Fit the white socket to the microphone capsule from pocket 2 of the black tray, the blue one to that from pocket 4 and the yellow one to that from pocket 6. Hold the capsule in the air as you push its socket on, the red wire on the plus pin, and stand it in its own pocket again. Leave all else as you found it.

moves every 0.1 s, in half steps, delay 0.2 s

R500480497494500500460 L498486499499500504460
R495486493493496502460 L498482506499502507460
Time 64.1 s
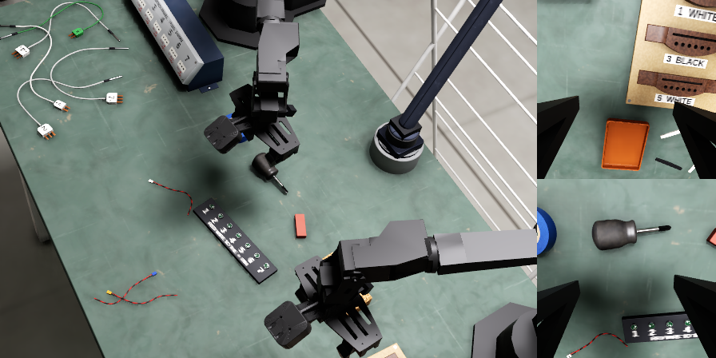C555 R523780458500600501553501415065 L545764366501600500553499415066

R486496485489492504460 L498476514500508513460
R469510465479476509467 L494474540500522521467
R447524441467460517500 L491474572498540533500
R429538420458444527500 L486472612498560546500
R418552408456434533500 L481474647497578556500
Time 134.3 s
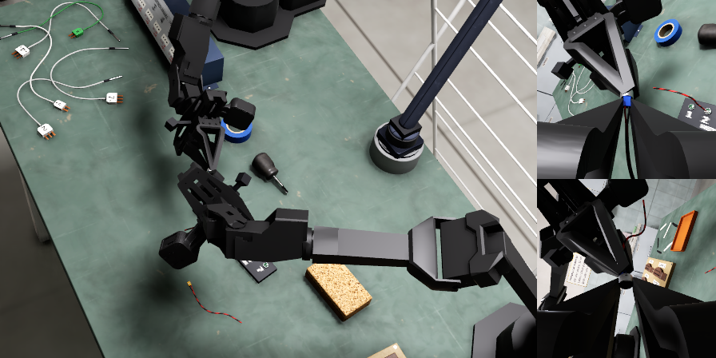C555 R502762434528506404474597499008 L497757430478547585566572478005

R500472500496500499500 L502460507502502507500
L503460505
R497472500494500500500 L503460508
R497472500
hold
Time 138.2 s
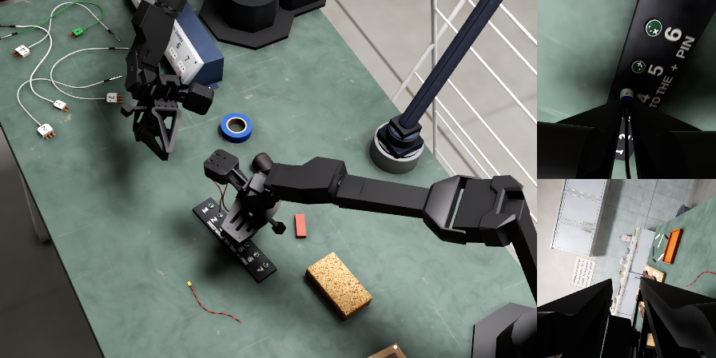C555 R483762441528506404475597499019 L513798430478596519440502420005

L489492506
L485488508
L485488508
hold
L489488506
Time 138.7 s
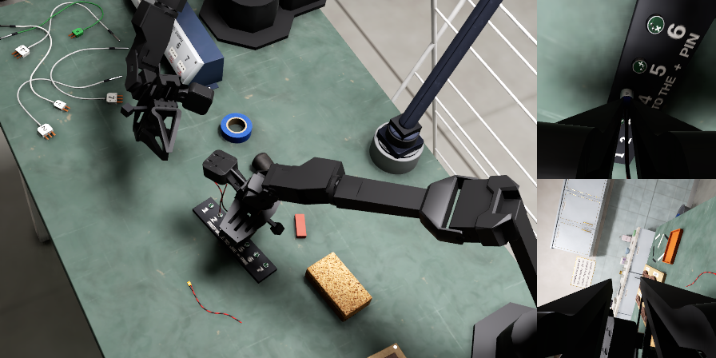C555 R483762441528506404475597499019 L512799431478596519440502420005

L489484506502500504500
L488468505505500512500
L487452502510500519500
L490450499516498527500
L493450496519498533500
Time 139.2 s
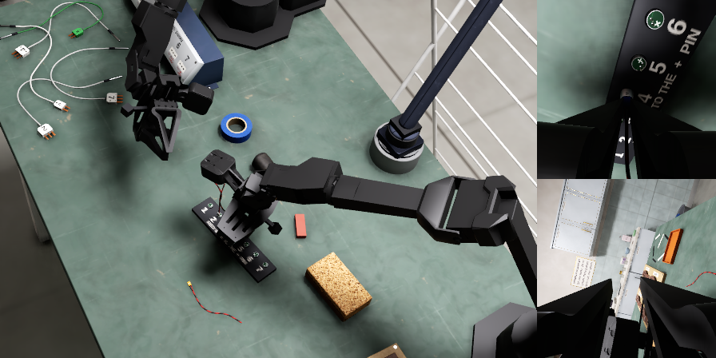C555 R483762441528506404475597499019 L511800431476595520440501420005

L494452495523496538500
L494454495521496540500
L494454495521496537500
L494454495518496531500
L494454495512496523500
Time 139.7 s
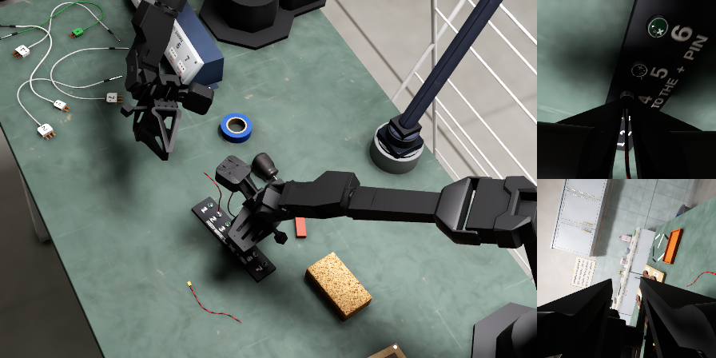C555 R483762441528506404475597499019 L511800430460587529441499420005

hold
hold
hold
L492456501
L492456501505500510515
hold
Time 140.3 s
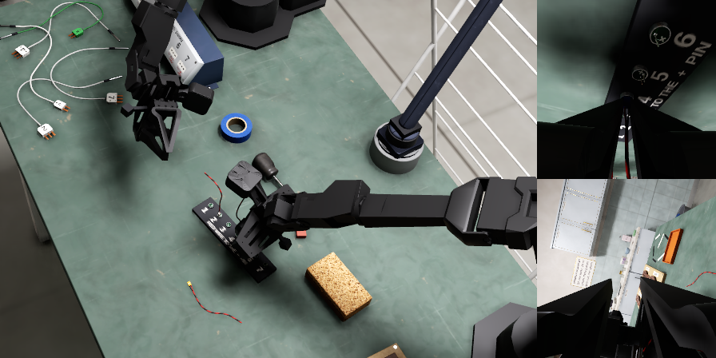C555 R483762441528506404475597499019 L512800429454583531442498419005

hold
hold
R502472501
R511468502492500503500 L494450498
R528464508489498504500 L498446493502498510500
R560470513488496505500 L512440486
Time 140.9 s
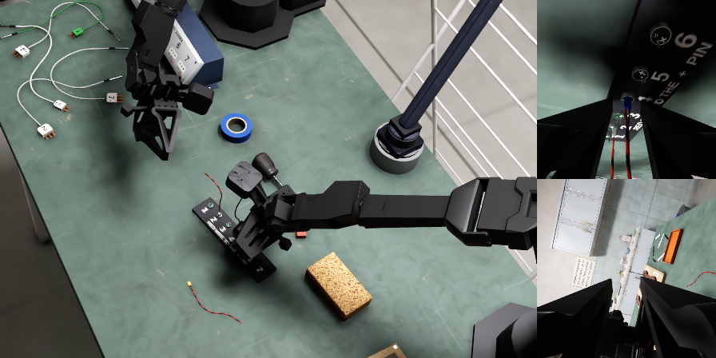C555 R483762441528506404475597499019 L512800429454583532441499419020

R592474522485494508500 L525436477
R620478527482492511500 L536434470502498507500
R631484531482490511500 L539432465503494503500
R623484529485490511500 L530430468502486494500
R603482525487492510500 L518434470502478486500
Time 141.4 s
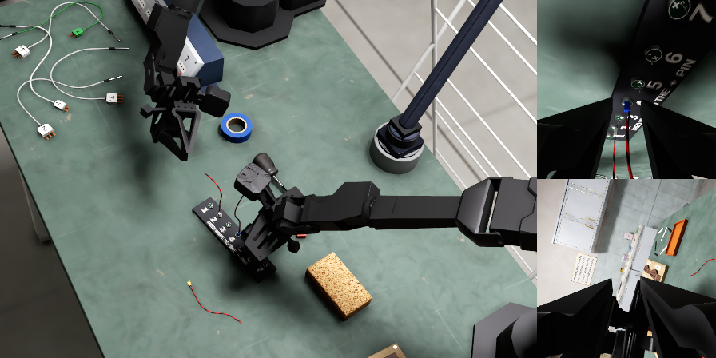C555 R499766444531503405471595494019 L518796425455584531442499418020

R569474518486496507500 L510458477496470478500
R541468511 L499480483490466475500
L488492492489472482500
L484510500489482488500
L485514503494492495500
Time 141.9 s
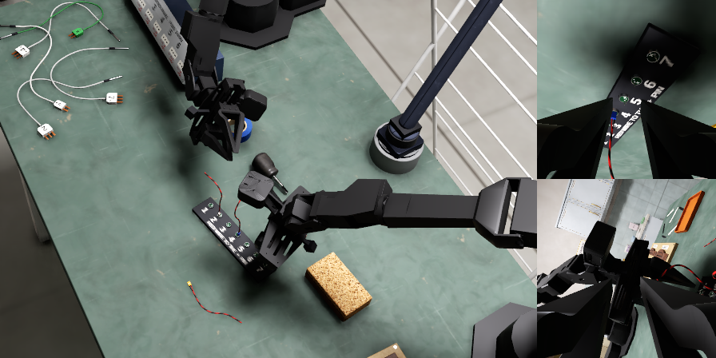C555 R512768447534502406467594490019 L521794420465591520460504408020

L487508502497496497500
L489500504
hold
hold
hold
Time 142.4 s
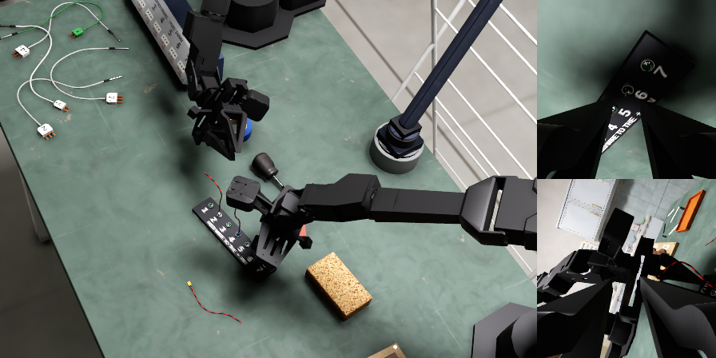C555 R512768447534502406468594490019 L521798420468594515464503407020

R502468501493500502500 L489486504502508504500
R500474500494500500500 L486488504502516504500
L483490504502532504500
R500476500 L482494506502544507500
L483500504502544507500
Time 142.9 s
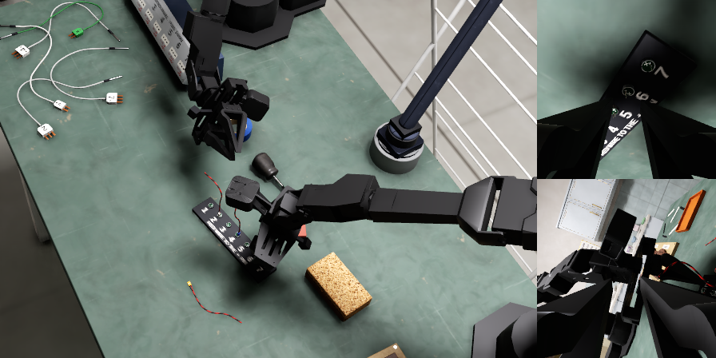C555 R512768447534502406468594490019 L520798420469594517459503409020

L486506504503534505500
L490506502503520503500
L490502502
L490496502
L490492502
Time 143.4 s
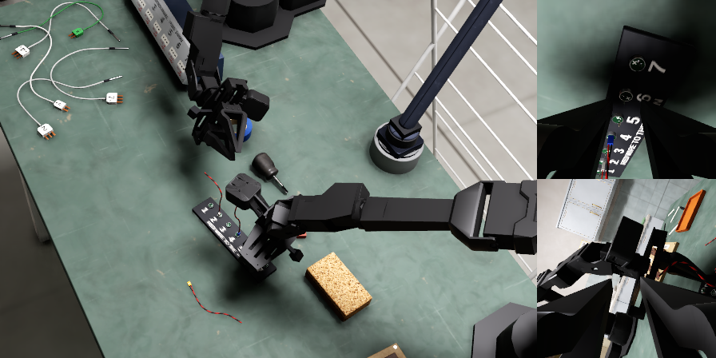C555 R512768447534502406468594490019 L520801421473593524437502422020

hold
hold
L492490503500500503489
hold
hold
hold
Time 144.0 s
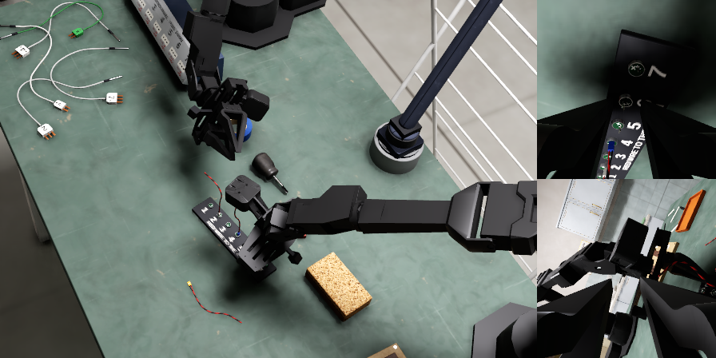C555 R512768447534502406468594490019 L519801421473593525437503422014

R496484499495500506500 L490476502502500504497
R489500501496498517500 L487452502503500508500
R482514500497496531500 L485436503504500511500
R476526495497494543500 L483426504
R476522482499494538500 L487422502506496511500
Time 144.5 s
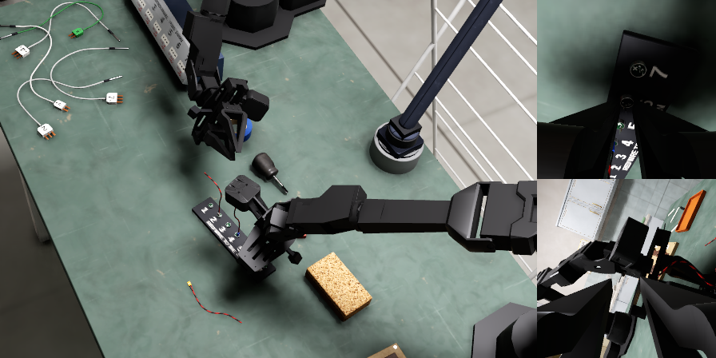C555 R512769448534503406463592489019 L520801421474593524437503422009

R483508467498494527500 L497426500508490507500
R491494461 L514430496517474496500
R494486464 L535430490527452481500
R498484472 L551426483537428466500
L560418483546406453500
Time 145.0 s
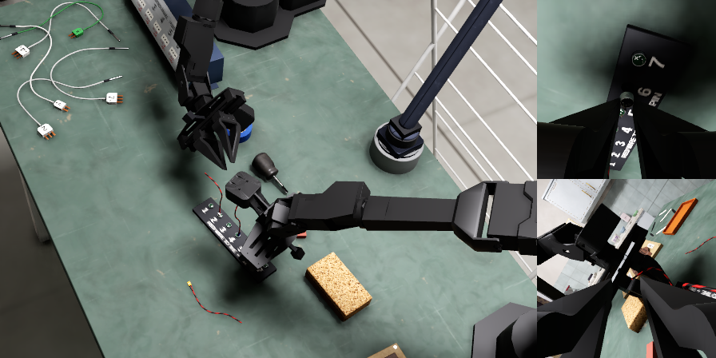C555 R509773444537510407446584488019 L521796420475593526443508418009

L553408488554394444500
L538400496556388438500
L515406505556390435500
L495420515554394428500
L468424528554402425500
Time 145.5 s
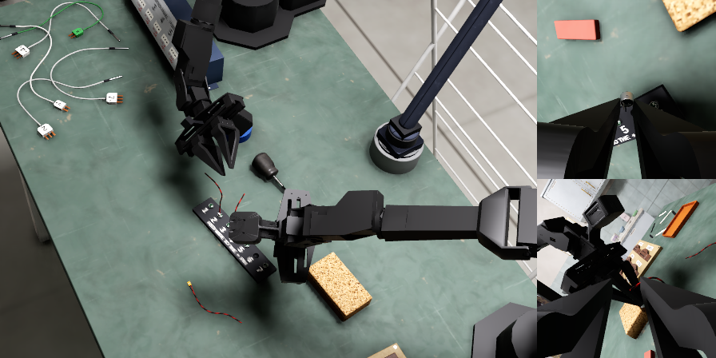C555 R509773442537510407446583488019 L532787418489590543516544412009

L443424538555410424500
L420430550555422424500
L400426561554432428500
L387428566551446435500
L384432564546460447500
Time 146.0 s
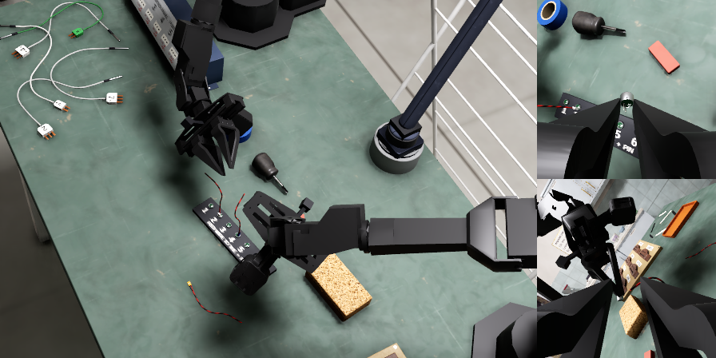C555 R509773442537510408446583488019 L524775424497573568585538463009

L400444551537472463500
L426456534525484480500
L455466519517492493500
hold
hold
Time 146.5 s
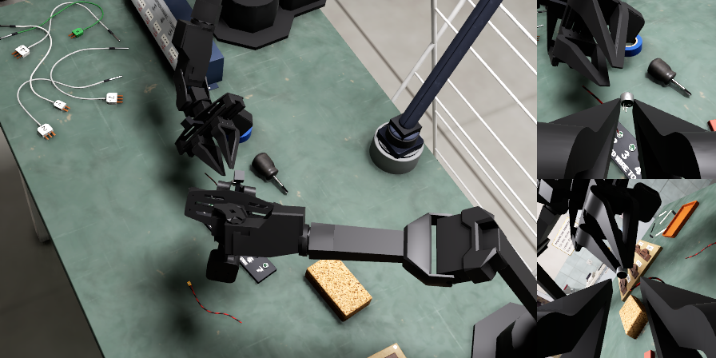C555 R509773442537510408446583488019 L505767434499554584599513493009

L493478502
hold
R498488493498500499500 L496474502
R495488490501500498500 L499466502502500507500
R495484485504498495500 L500462503
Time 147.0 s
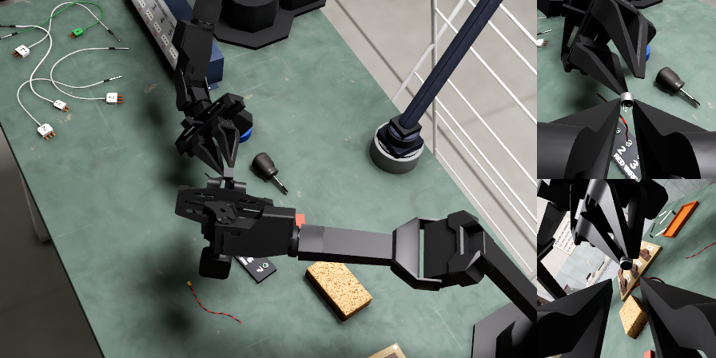C555 R509773442537510408446583488019 L504767435498553585599513494009

R493482478507496495500
R492480475510494495500
R491482477508496497500
R492482482
hold
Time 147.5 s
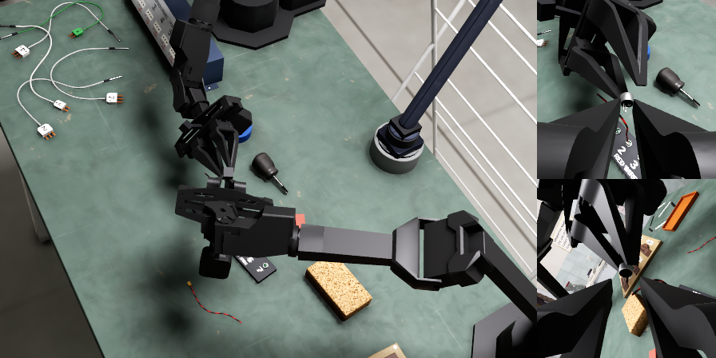C555 R509772439540515410450586492019 L504766435498553585599513494009

R494486492499500502500
hold
hold
R494486495497502500480
hold
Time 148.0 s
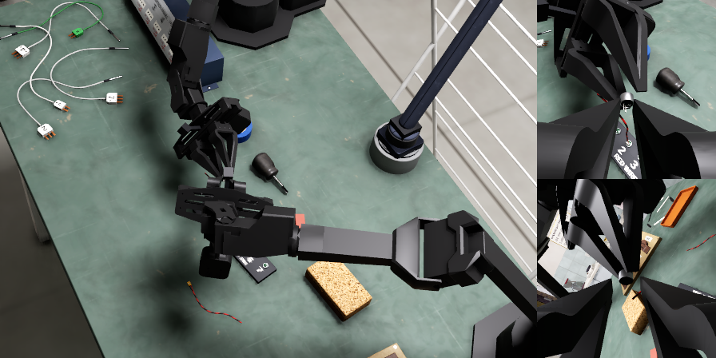C555 R509772438541516410450586493019 L504766435498553585599513494009

hold
L500462503503500508500
hold
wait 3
L500462503503500508506
hold
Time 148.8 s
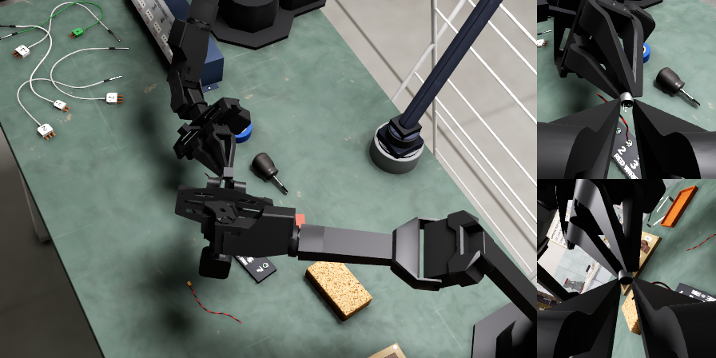C555 R509772438540517410450586493008 L504766435498553585599513494009

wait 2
R497482495 L500454497502500510500
R500474497494500500500 L500438487502500513500
R501476498 L499426473501500514500
R506486500496500499500 L501420456
R506490500497500497500 L497434445495498509500
R506492500 L490470441484494500500
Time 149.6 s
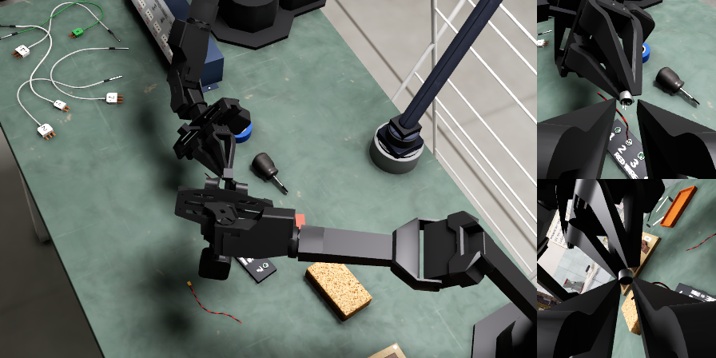C555 R508772438540517410450586493008 L504766432499553585599513494015

R508488497495500490500 L480510438465484488500
R516482490493504478500 L471546433442474479500
R523478483489510464500 L462580425423462473500
R528474479485514453500 L456598417410450473500
R525476480486512459500 L454598418409446477500
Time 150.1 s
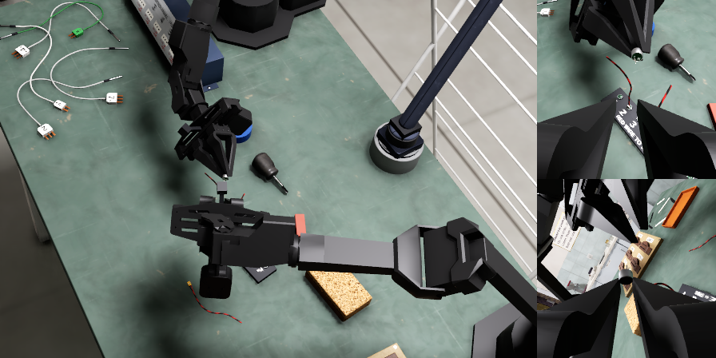C555 R510771438540513409455589492008 L501770421497569572600502502015

R517480486489508470500 L456594422415444485500
L464586437431454494500
L474574457453468499500
L484554476473484501500
L488532490487492502500
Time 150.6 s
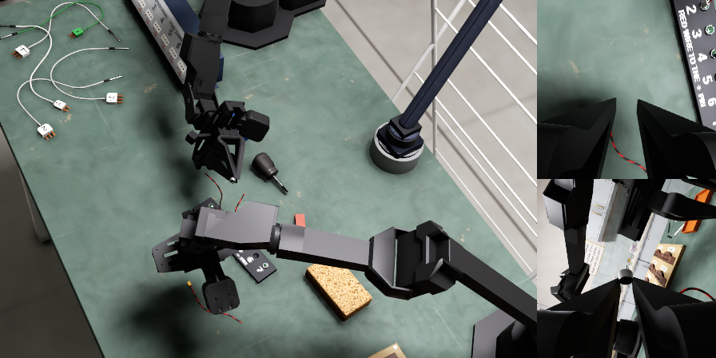C555 R513768435535499406474596489008 L494794405495598520591497540015

L491512498
L490496502
hold
hold
hold
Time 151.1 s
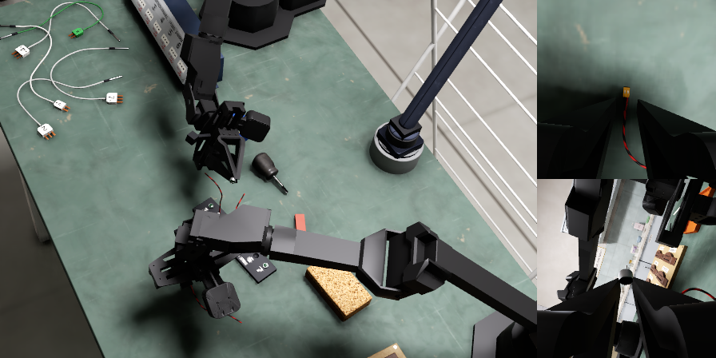C555 R513768435535499406474596489008 L494800403496599514590498544015

R503482500496500499500 L495488503
R501474498494500500500 L495492503
R501472498 L496500505500498503500
L496504505
L496510505
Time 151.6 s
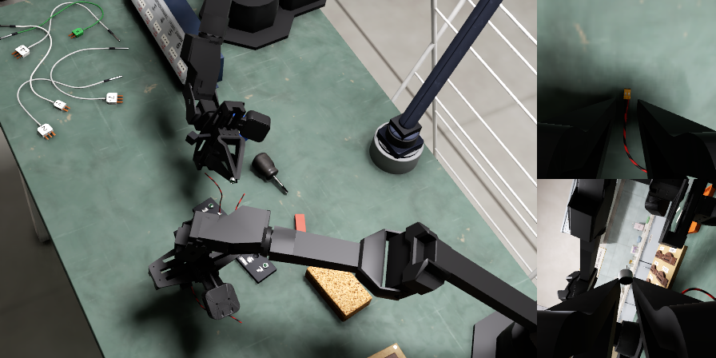C555 R513768435535499406474596489008 L494801404495599514590498544015

L497516503502498501500
L497512503
L497506503
L499500502
L499496502
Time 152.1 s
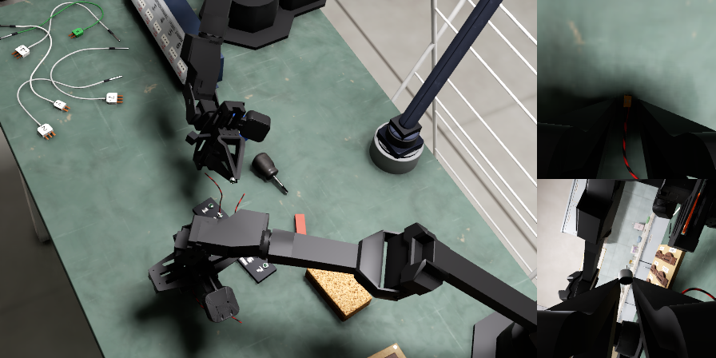C555 R513768435535499406474596489008 L493804404495599514589498545015

hold
hold
L499496502500498503485
hold
hold
hold
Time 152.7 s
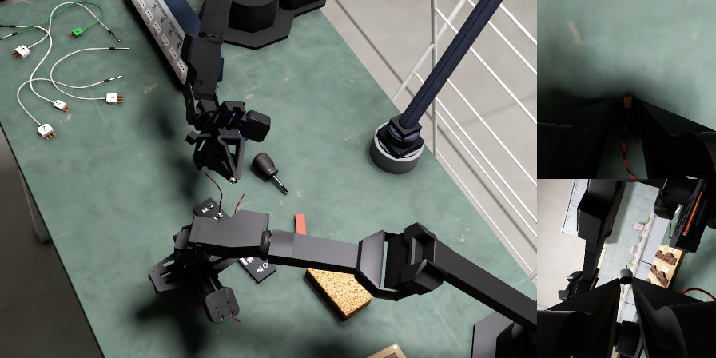C555 R513768435535499406474596489008 L493804404495599514589498545007

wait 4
L490458502501500508500
L486424504502500513500
L485404505503500515500
L486390504
L493386505500502516500
L506384505496506517500
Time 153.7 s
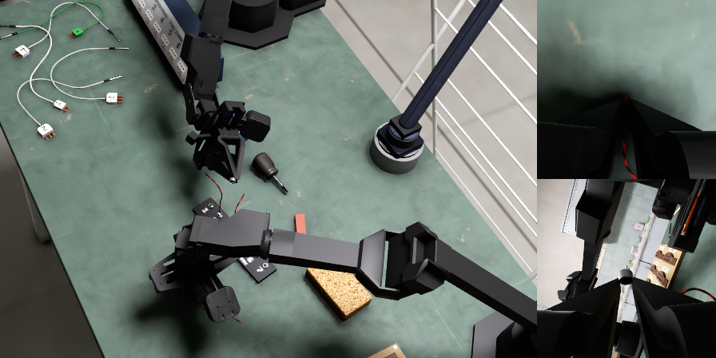C555 R513768435535499406474596489008 L493803404495599514589498545005

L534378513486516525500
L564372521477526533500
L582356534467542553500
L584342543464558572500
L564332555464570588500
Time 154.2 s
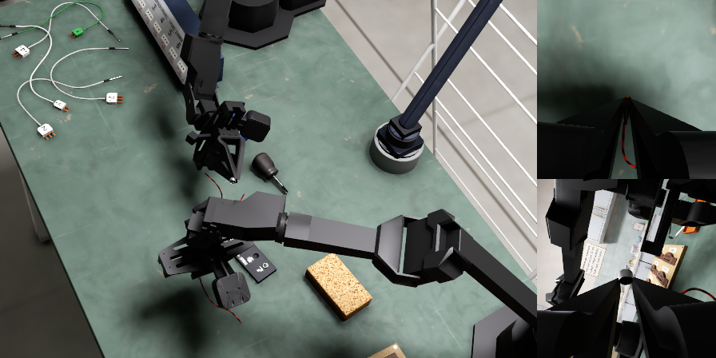C555 R513768435535499406474596489008 L501790406486599504593512534005

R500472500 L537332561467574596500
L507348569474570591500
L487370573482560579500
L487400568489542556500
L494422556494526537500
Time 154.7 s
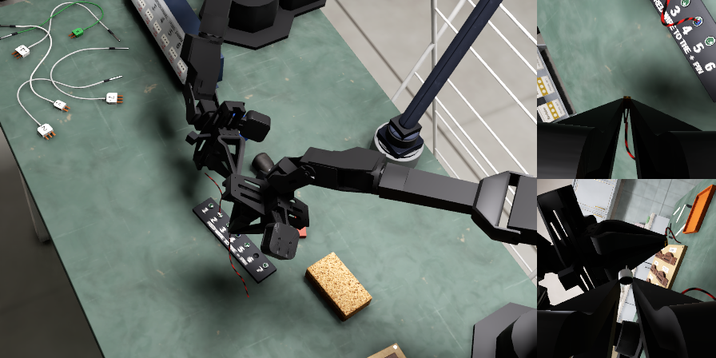C555 R513768435535499406474596489008 L508769416441581500580558489005

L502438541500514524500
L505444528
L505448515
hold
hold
